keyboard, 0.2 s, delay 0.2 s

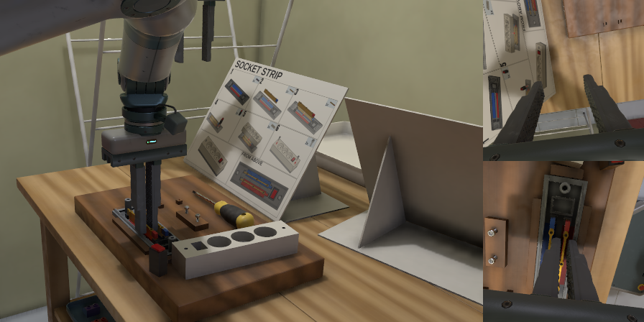R -143 403 833, 0 100 0, -83 0 -56, 10. L -99 170 1196, 0 100 0, -84 0 -55, 56. Base. Camera 463, 1 32 95, 100 -5 0

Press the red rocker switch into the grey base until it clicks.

R> d1 r26 s2 e1
